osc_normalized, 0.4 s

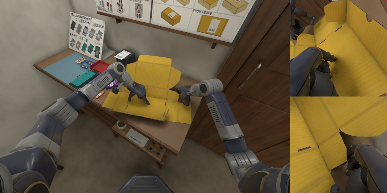R 553 -213 24, -2 0 -100, 94 35 -2, 29, tips 16 16 107, 16 77 107, 6 44 74, -10 40 66, -21 39 60. L 551 39 13, 0 1 -100, 21 98 1, 70, tips 15 11 122, 15 -105 124, 6 -43 74, -10 -40 66, -21 -39 59. Base. Head 0 50. Camera 114 4 586, 64 0 -77, 0 -100 0

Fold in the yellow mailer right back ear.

[-0.281, 0.270, 0.093, -0.001, -0.008, -0.005, 0.40, 0.000, 0.000, 0.000, 0.000, 0.000, 0.000, 0.000, 0.000, 0.000, 0.000, 0.000, 0.000, 0.000, 0.000, 0.000, 0.000, 0.000, 0.000, 0.000, 0.000, 0.000, -0.15, 0.000, 0.000, 0.000, 0.000, 0.000, 0.000, 0.000, 0.000, 0.000, 0.000, 0.000, 0.000, 0.000, 0.000, 0.000, 0.000, 0.000, 0.000, 0.000, 0.000]
